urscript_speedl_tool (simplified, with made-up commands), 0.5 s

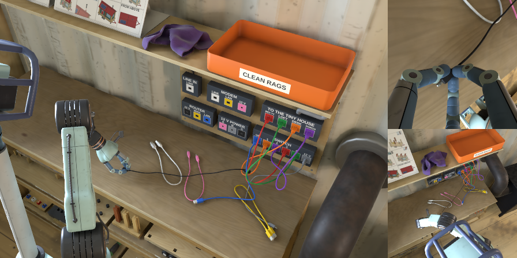R -286 1253 1054, 58 81 -11, 15 -24 -96, 7, tips 0 -13 146, 8 4 144, -10 8 146. Base. Camera 1298, 0 70 72, 100 0 0

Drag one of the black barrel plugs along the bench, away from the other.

speedl(in_tool([0.000, 0.000, 0.000, 0.00, 0.00, 0.00]), a=5)
rq_move(255)
set_thumb([0.000, 0.000, 0.000])
set_index([0.000, 0.000, 0.000])
set_middle([0.000, 0.000, 0.000])
set_base([-0.004, 0.056, 0.000])
